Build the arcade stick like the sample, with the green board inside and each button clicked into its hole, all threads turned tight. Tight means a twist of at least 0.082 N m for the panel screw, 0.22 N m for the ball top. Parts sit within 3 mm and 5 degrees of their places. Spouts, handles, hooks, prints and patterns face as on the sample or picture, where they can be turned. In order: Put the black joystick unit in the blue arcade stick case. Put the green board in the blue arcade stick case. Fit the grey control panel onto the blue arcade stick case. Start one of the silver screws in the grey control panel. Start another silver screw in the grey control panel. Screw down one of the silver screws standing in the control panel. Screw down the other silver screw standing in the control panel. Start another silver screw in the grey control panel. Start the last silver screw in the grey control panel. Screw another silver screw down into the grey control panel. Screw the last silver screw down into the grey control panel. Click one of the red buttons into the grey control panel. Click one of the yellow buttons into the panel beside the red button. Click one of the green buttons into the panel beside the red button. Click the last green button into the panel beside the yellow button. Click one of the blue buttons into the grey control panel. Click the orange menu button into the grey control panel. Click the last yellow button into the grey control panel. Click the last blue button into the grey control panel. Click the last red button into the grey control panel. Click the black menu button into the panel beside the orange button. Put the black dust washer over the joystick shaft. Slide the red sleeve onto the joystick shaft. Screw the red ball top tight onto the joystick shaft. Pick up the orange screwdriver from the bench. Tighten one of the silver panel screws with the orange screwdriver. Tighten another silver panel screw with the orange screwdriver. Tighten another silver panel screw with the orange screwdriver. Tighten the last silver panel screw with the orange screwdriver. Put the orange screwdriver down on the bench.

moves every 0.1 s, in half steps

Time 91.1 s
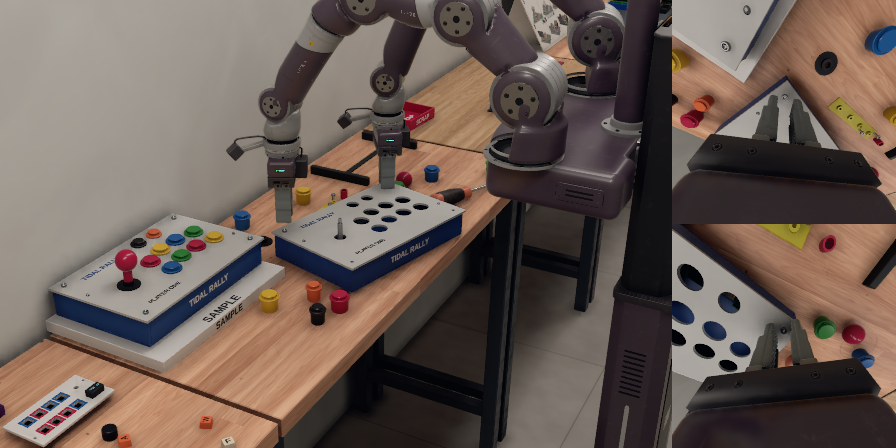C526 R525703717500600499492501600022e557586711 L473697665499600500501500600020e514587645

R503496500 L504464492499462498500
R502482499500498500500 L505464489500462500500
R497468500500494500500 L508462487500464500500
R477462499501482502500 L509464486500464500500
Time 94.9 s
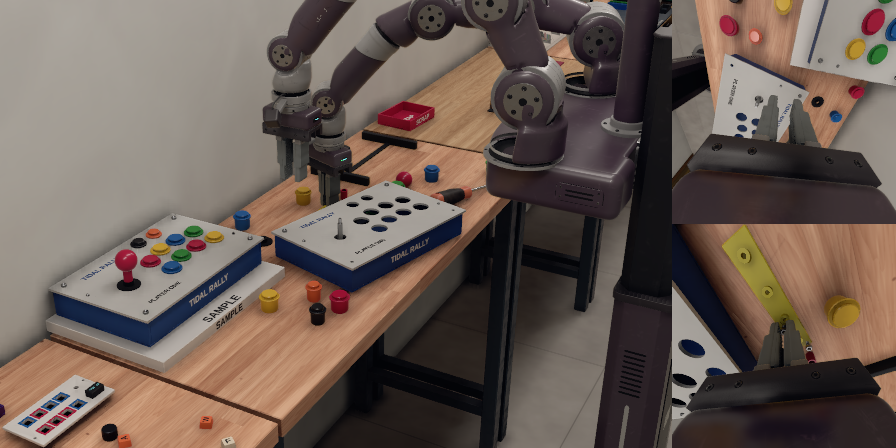C526 R494713716500600500436500577008e546611709 L479671650499600500413500550020e527565634

R507470502501494502500
R516450508498484501500
R536438518499472498500
R556434526499466498500 L507502512500492500500
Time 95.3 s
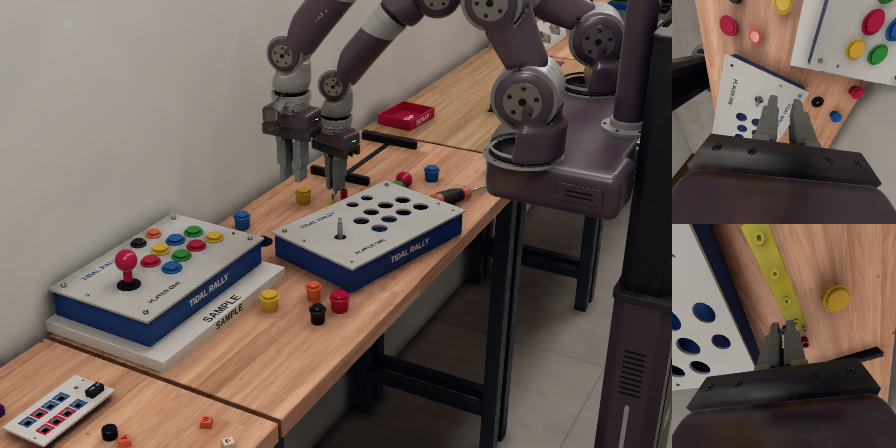C526 R499703718499600500425499566008e548601710 L479671650499600500413500550020e527565634

R571436533499464498500 L511510532500478500500
R576442536500464497500 L515520551500468500500
R578448539502464499500 L517528564500466500500
R581452540502462499500 L519532570501466502500
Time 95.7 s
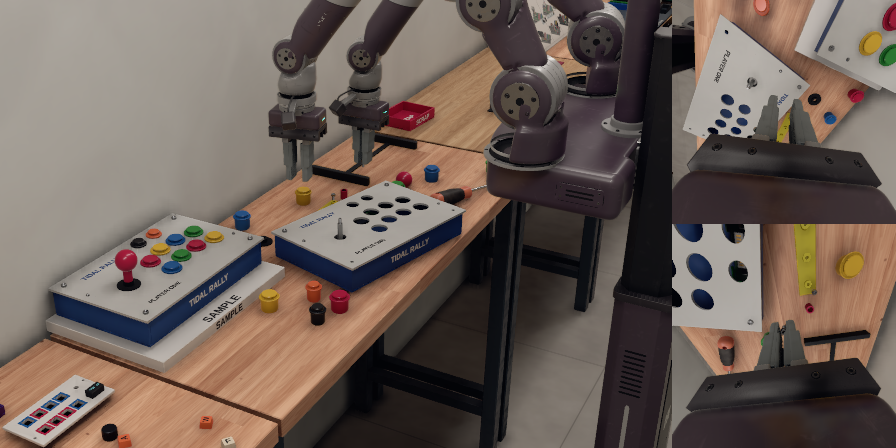C526 R515692726498600500410499545008e558584714 L481676662500600499404500529020e526568639

R581452540500462497500 L519532573501466502500
R581452540500464497500 L520532572500464500500
R582454537500464497500 L520532572501464502500
R582454537500462497500 L519532573503464500500
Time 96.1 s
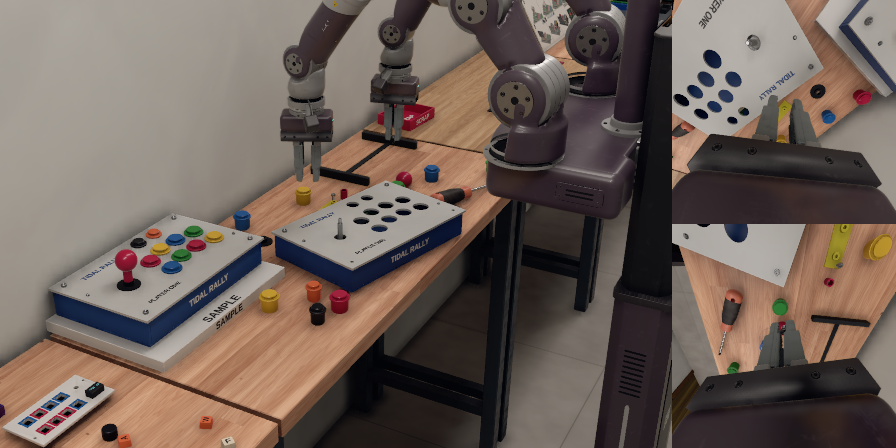C526 R531682734499600500402499519008e569572718 L485683677499600499400499503020e525574649

R581452540500462497500 L519532573503466500500
R581452540499464498500 L519532573501466502500
R580454538500464497500 L520532572501466502500
R580454538500464497500 L519532570502464499500
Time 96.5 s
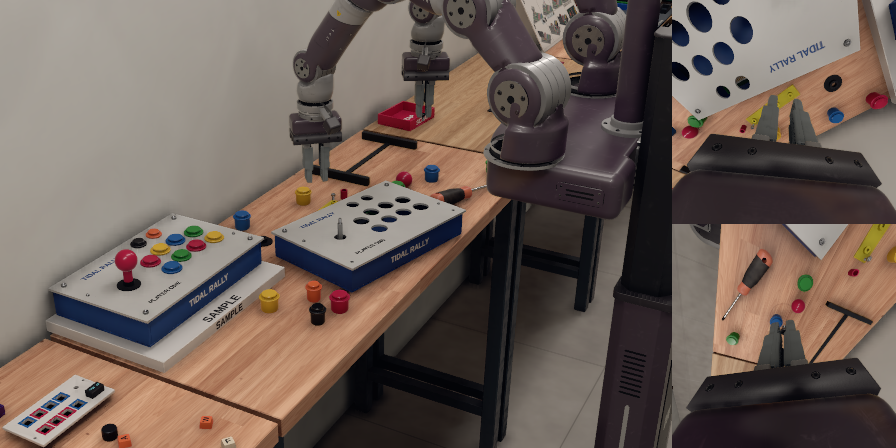C526 R548673742499600500400499492008e582562721 L489690693499600499402499478020e525582659

R580452538500462497500 L517532571502464499500
R575456535502464499500 L517532571503466500500
R563464528502470499500 L519532570501466502500
R543476518500480497500 L517532571501466502500
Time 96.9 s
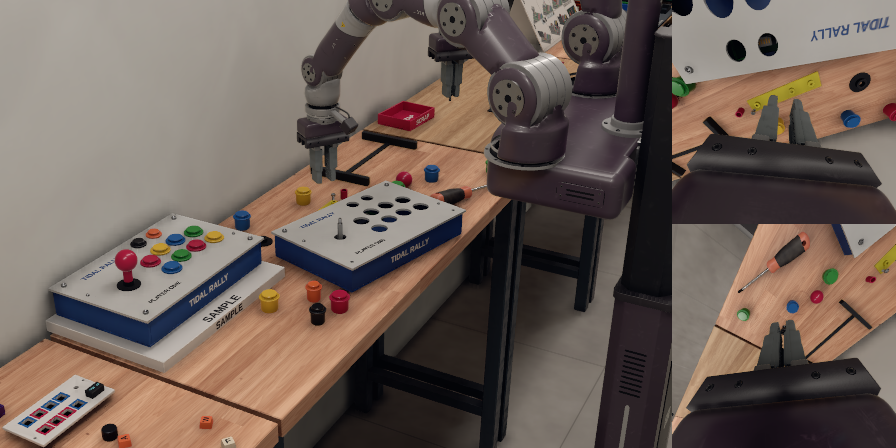C526 R562665749499600500405499469008e595555721 L492697708499600499411499454020e527592669

R519488509500490497500 L517534571503464500500
L516536570503464500500
L515536568503466500500
L515538561503468500500
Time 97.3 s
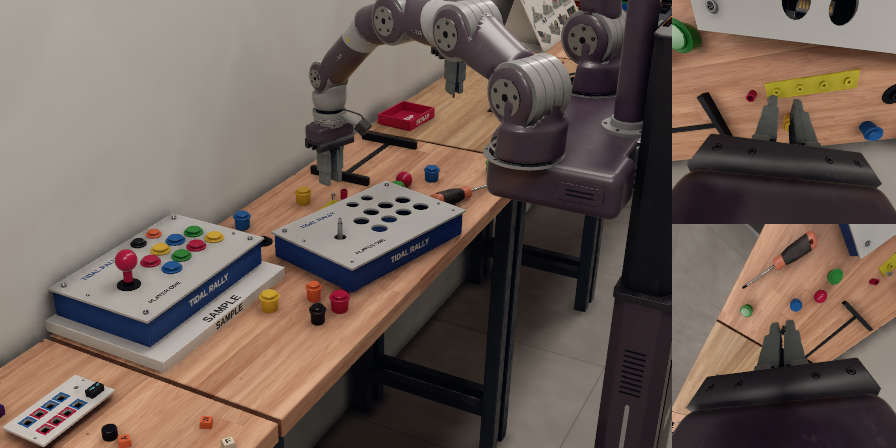C526 R563664750500600500406500467008e596554721 L495705723500600500426500433020e529605677

L511538546503472500500
L508530529501480502500
L504514512501490502500
hold
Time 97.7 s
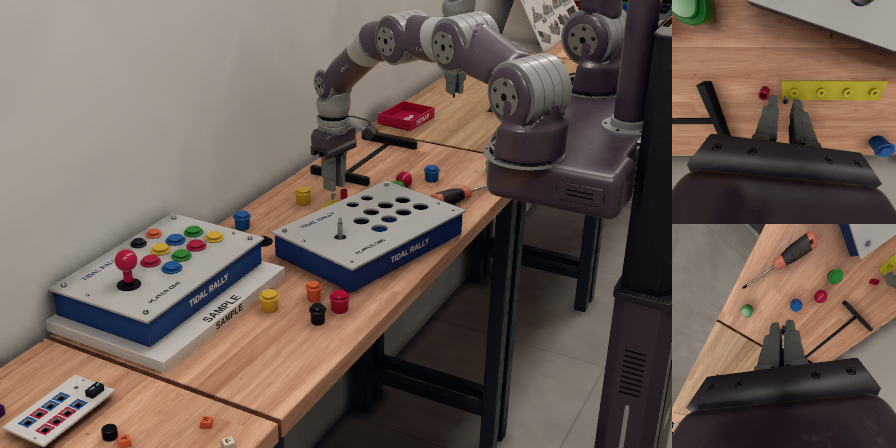C526 R563664750500600500406500467008e596554721 L497711729499600500435499424020e531615681

hold
hold
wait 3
R499498496 L499498496
hold
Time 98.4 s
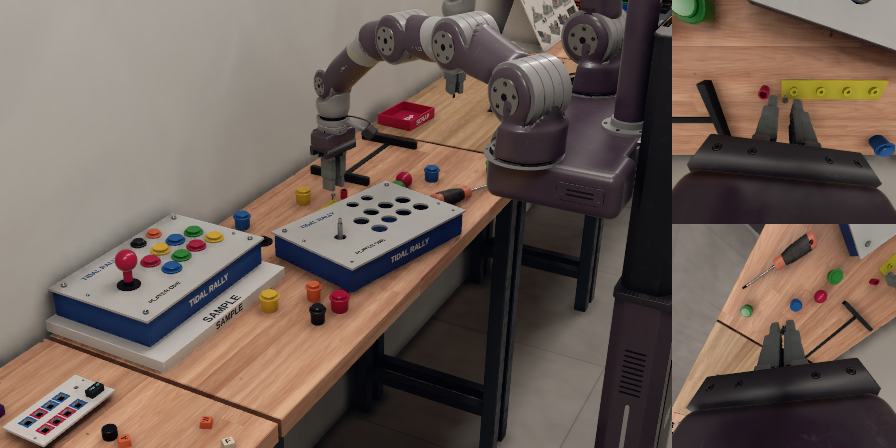C526 R563664750500600500406500467008e596554721 L497711728499600500435499424020e530615681

hold
L500498497
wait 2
L500504497
L500510497502500499500
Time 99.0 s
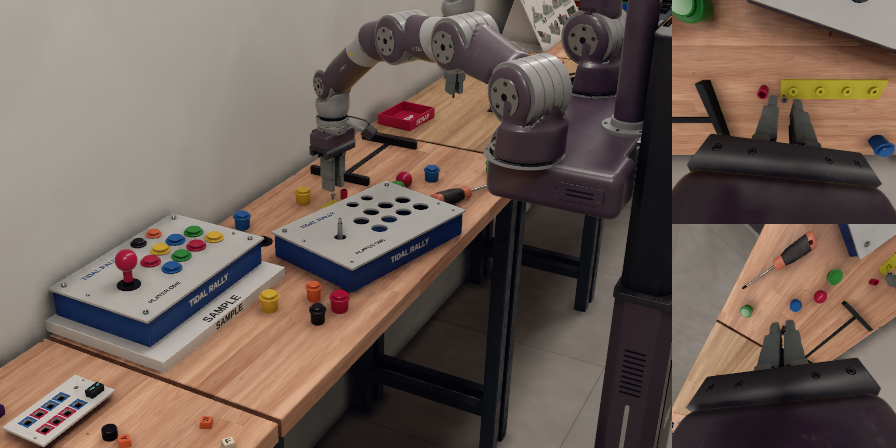C526 R563664750500600500406500467008e596554721 L496711728499600500435499424020e530616680

L500514497
L500516497
L502514496
L502510499
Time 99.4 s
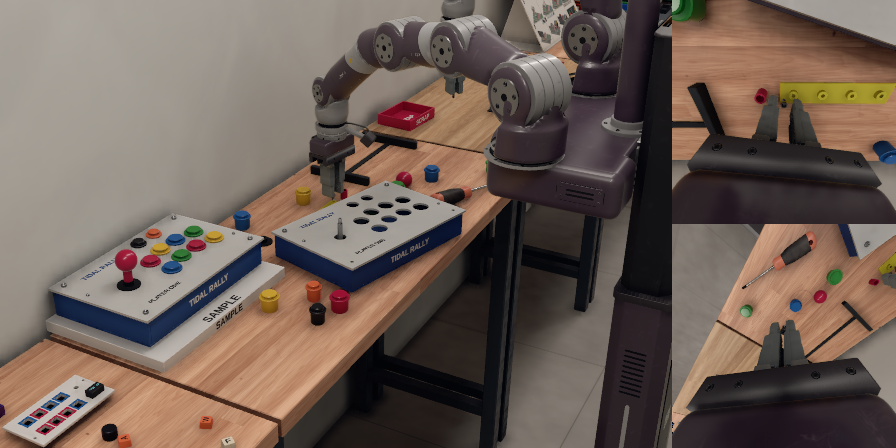C526 R563664750500600500406500467008e596554721 L496715728500600501435500424020e530618680

hold
L500500497
hold
hold
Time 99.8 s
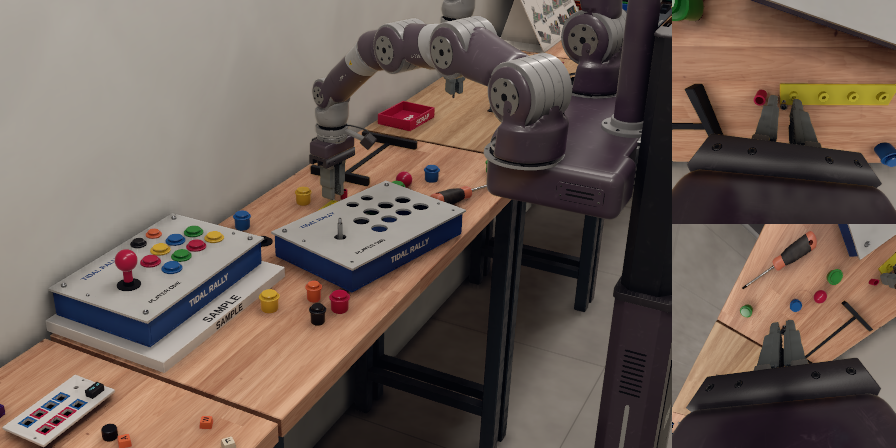C526 R563664750500600500406500467008e596554721 L496716728500600501435500424020e530619680

L502498499500500500480
hold
hold
hold
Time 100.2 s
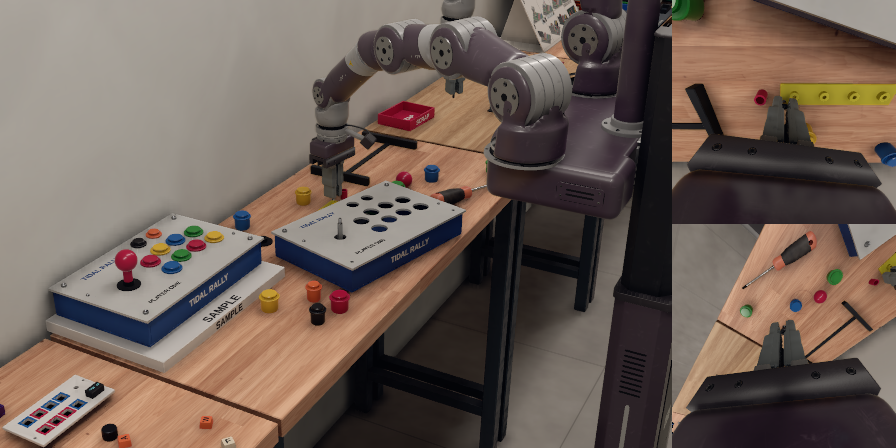C526 R563664750500600500406500467008e596554721 L496716728500600501435500424008e530620681

L500494497
L501482494500496500500
L500466490500490500500
L497454472500480500500
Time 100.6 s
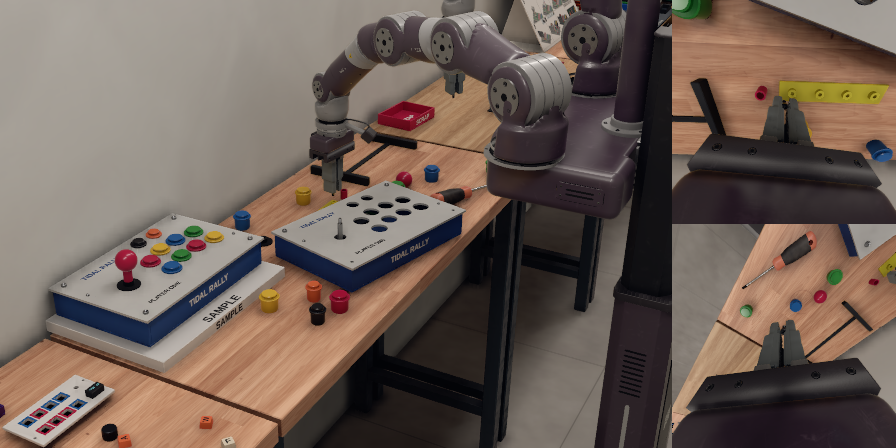C526 R563664750500600500406500467008e596554721 L496711727499600501439500421008e530616680

L492448451500470500500
L486452433500466500500
L485462422499466498500
L484470417499466498500
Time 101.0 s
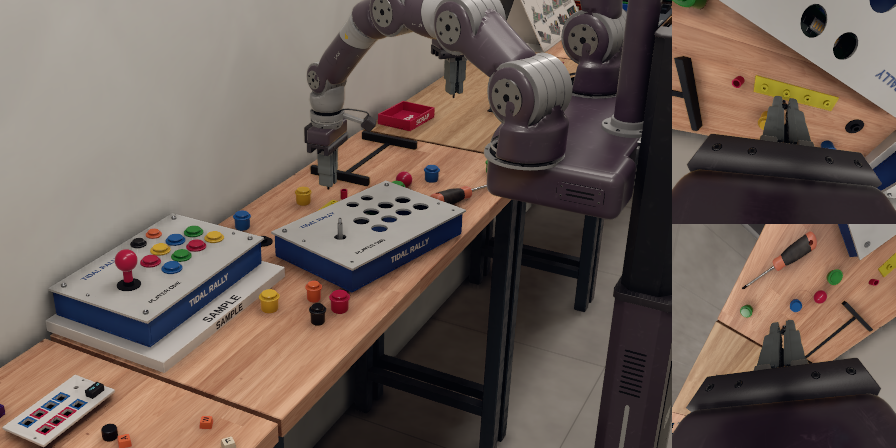C526 R563664750500600500406500467008e596554721 L493702714499600501459501409008e528600674

L484474417497466500500
L484478417497464500500
L486480416499464498500
L483478416500466500500
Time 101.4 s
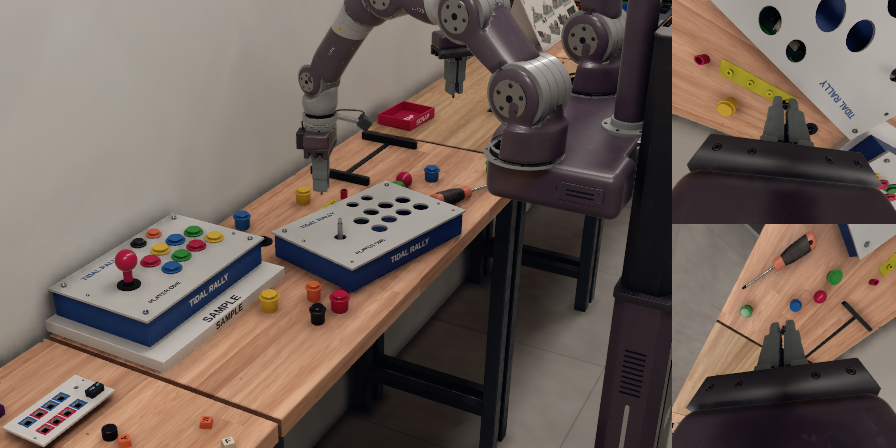C526 R563664750500600500406500467008e596554721 L490698697500600501484501401008e525590665

L483478416498466501500
L483480416497464500500
L485480419499466498500
L487482428500470500500
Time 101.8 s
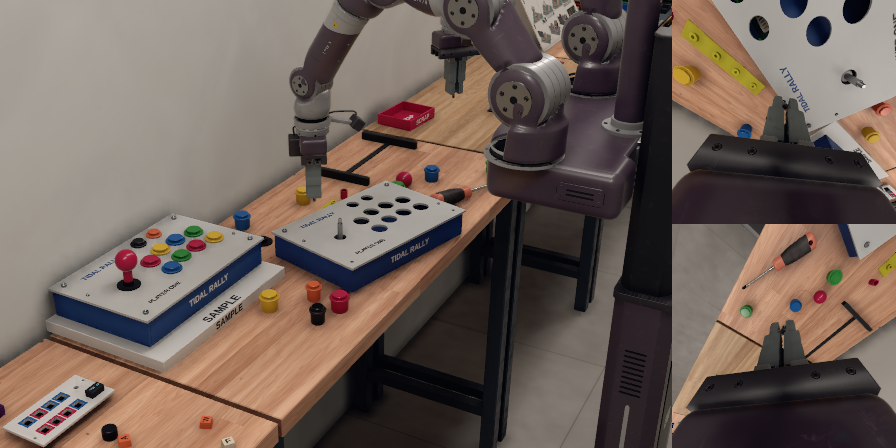C526 R563664750500600500406500467008e596554721 L486694680499600501509501400008e523583655

L490486443498474501500
L495492466
L498496487499496498500
R502498499
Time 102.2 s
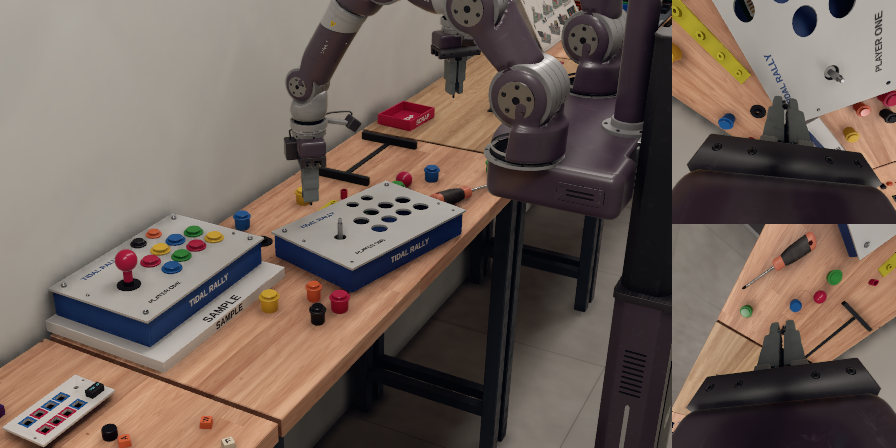C526 R563664750500600500406500467008e596554721 L485692674500600500517500402008e522580650

hold
hold
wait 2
L503498500
hold
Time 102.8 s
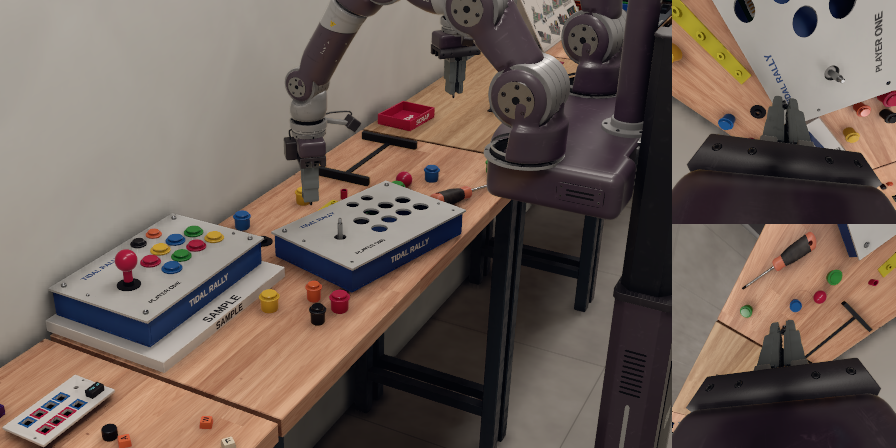C526 R563664750500600500406500467008e596554721 L485692674500600500517500402008e522580650

hold
hold
B496498500
B485494500
B470488499
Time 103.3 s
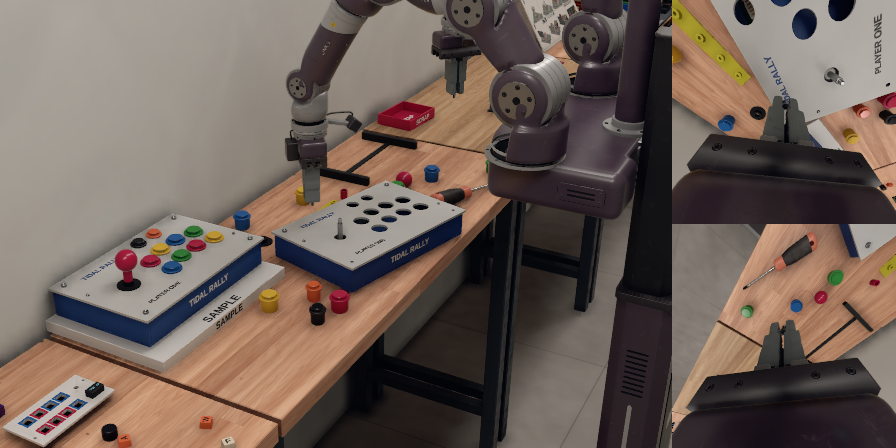C526 R564664750501600500406501467008e598554721 L487693674500600500517500402008e525580650

B458484499
B453482499
B456483499
B466487499
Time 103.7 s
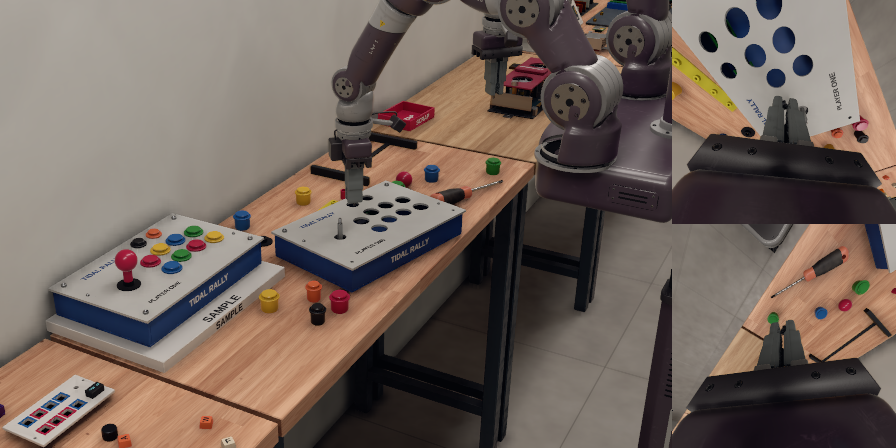C526 R587663746500600500406500467008e618554718 L509691671499600501517501401008e544580647

B482493499
hold
hold
hold
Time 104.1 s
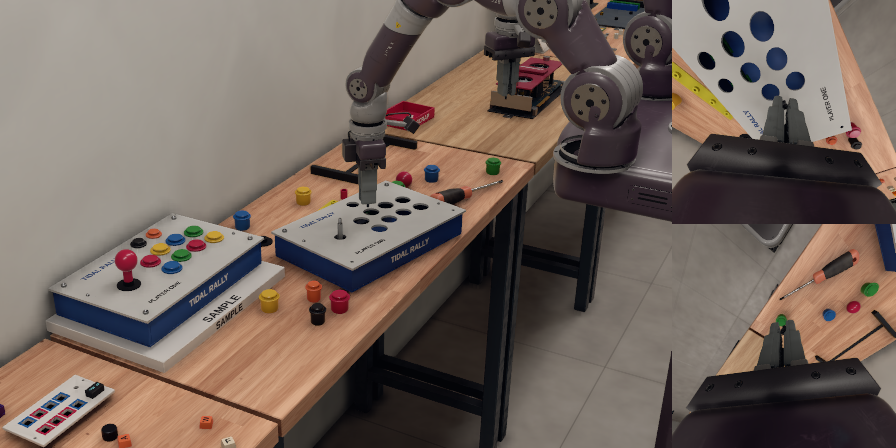C526 R589664746500600500405500467008e623554717 L512693671500600500517500401008e548581647

hold
hold
hold
hold
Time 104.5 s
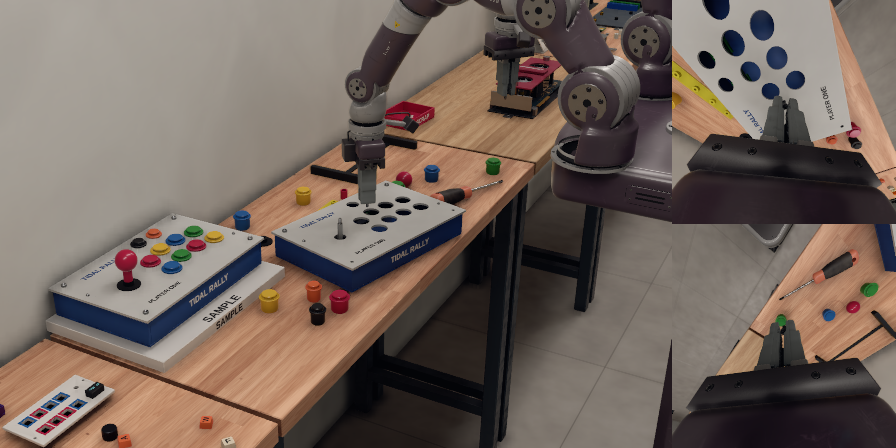C526 R590664746500600500405500467008e623554717 L513692671500600501517501401008e549580647

hold
hold
hold
R495506479500486500500 L499488478500486500500
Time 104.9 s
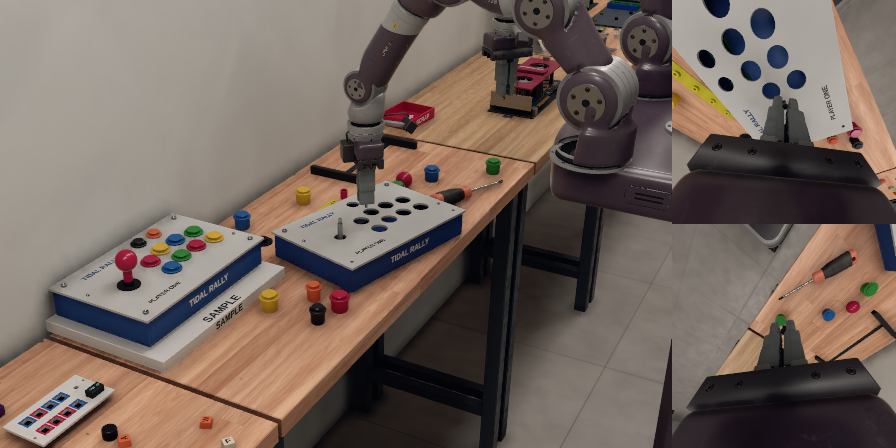C526 R589664746500600500405500467008e623554717 L512693671500600500517500401008e549580647

R485516462500472500500 L494480455500472500500
R474524447500466500500 L488486432500466500500
R468526442500466503500 L484496420498464501500
R467528438498464501500 L482504414498464501500
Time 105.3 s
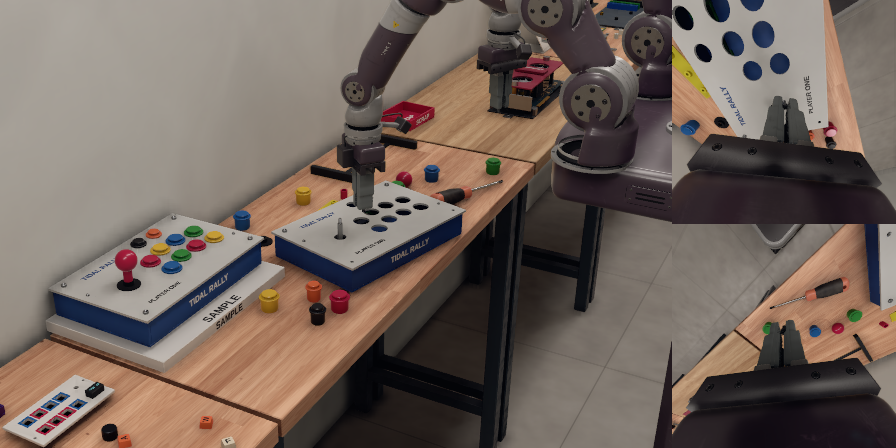C526 R585669736501600501415501447008e618556715 L510690658500600501539501408008e547577639

R468528439498464501500 L483506416498466501500
R468530439500466503500 L484510417498466501500
R470530438500466503500 L485514419498466501500
R468528439498466501500 L488522429498468501500
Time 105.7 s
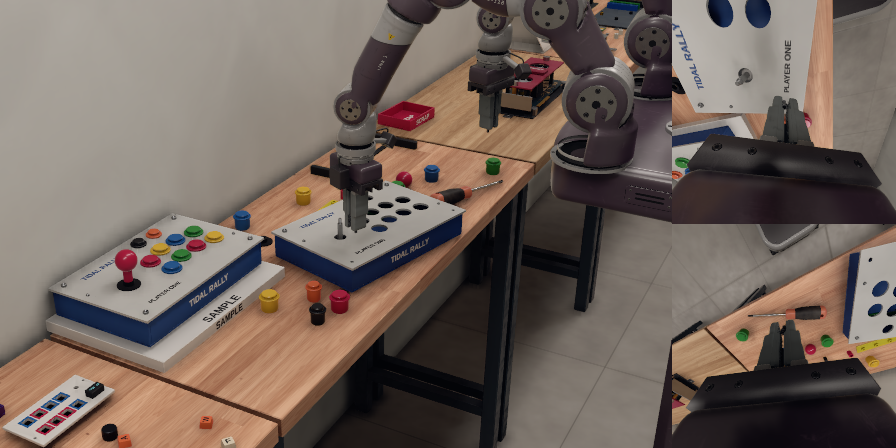C526 R578675724500600501431501427008e611559710 L506693641499600500561501421008e544577629

R468528439498466501500 L491524447500474500500
R469530441498464501500 L496516474500486500500
R469530441498464501500 L500506493
R468530442498466501500 L503498500498500501500
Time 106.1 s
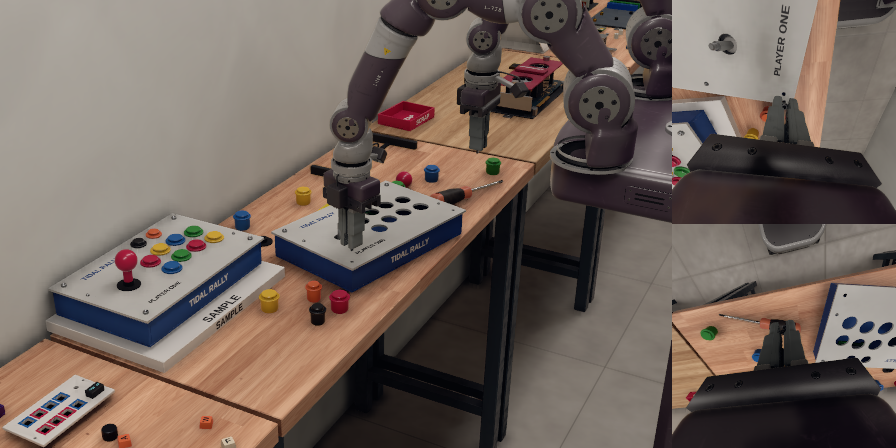C526 R570682711500600501452501412008e603564704 L504696634499600500570501428008e541580626

R469530441498466501500
R469530441498466501500
R468528439500466503500
R466528440500464503500
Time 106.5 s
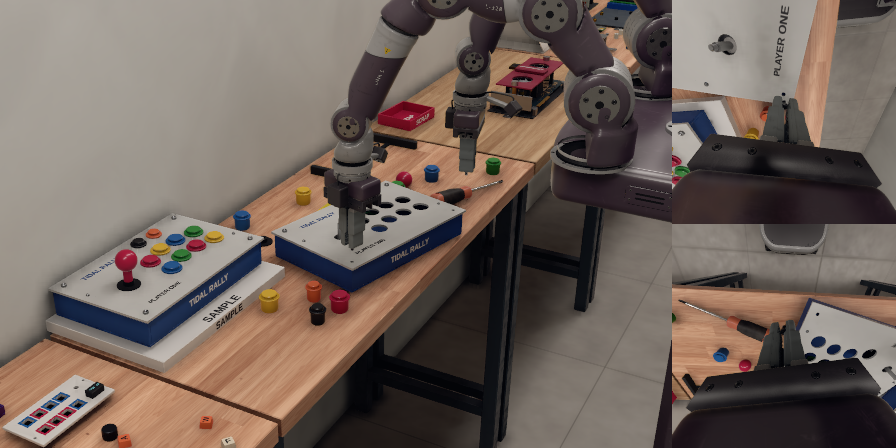C526 R564688698500600501475501403008e595571697 L504696634499600500570501428008e542580626

R468528442498464501500
R472526448498470501500
R477522458498476501500 L503498500
R487512475498486501500
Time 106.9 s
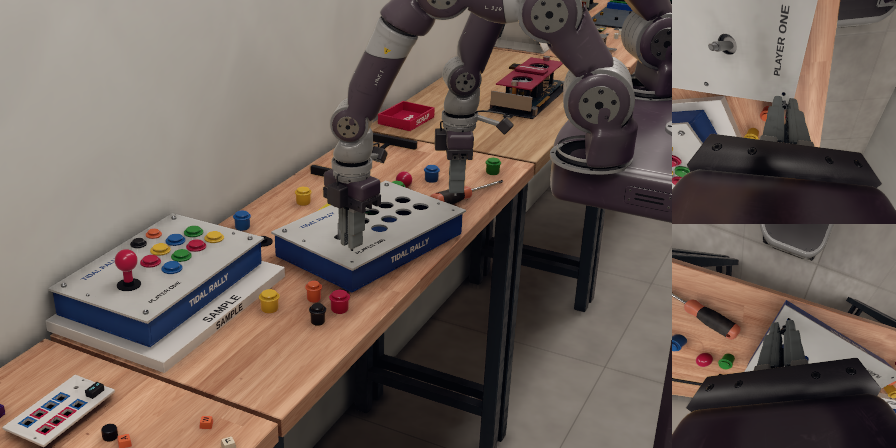C526 R557694687500600501497501400008e590577690 L504696634499600500570501428008e541580626

hold
hold
hold
hold
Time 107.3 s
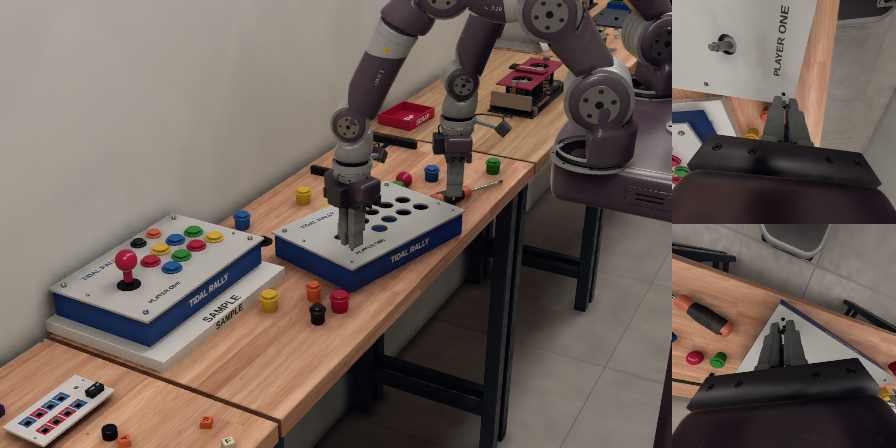C526 R557695686500600500500500400008e590577689 L504696634499600500570501428008e542580626

hold
R504498502 L501498502
R505498504
L504498502
hold
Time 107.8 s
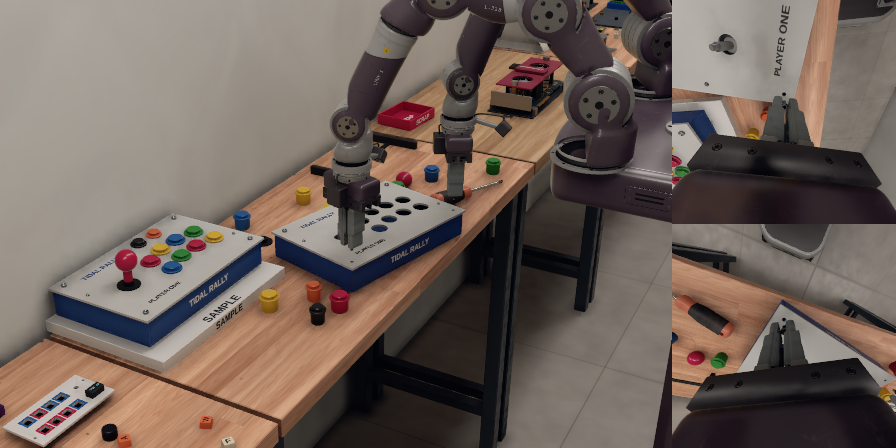C526 R557695686500600500500500400008e590577689 L504696634499600500570501428008e541580626

hold
hold
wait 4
R501506502 L501506502
R500516500501498502500 L501514502
